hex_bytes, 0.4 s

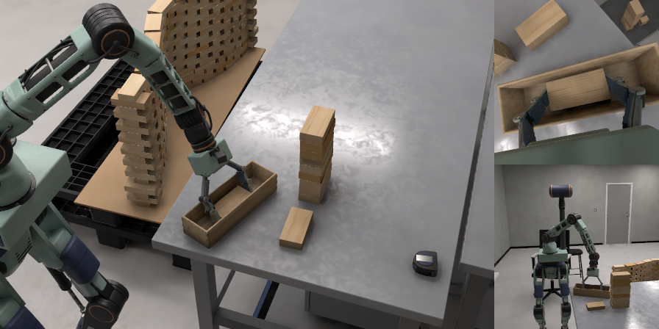R -73 1279 1252, 36 88 -30, -65 1 -76, 119. Camera 1306, -2 67 74, 100 3 0

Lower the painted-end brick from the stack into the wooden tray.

7EC7FE81E80080080037B
